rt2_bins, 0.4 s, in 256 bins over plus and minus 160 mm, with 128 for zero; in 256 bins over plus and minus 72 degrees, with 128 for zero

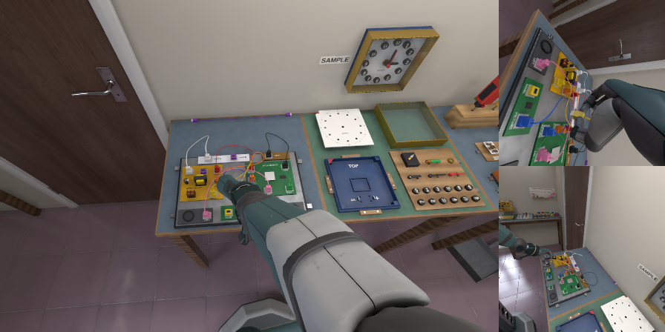R -3 546 121, 40 36 -84, -70 71 -3, 3, tips 18 34 106, 18 58 108, 6 46 62. Base. Head 77 58. Camera -46 239 743, 12 51 -85, 98 -22 0

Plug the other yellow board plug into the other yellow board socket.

0 128 128 128 128 128 128 255 128 128 128 128 128 128 128 128 128 222 139 153 128 128
